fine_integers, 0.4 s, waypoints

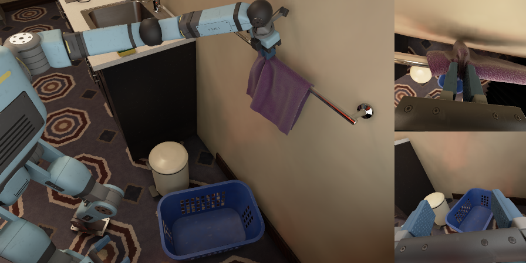R 457 -115 804, 41 91 -7, 91 -42 -2, 94. L 814 562 1195, 29 30 -91, 72 -70 0, 13. Camera 799 -298 1721, -18 63 -76, 96 27 -1
45726,-11465,80389,-15849,-9936,-14577,9400,81423,56230,119540,-26869,-11316,-5924,1330

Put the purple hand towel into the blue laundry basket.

45775,-11430,80353,-15861,-9940,-14569,9400,81539,56454,119252,-26870,-11265,-5859,558
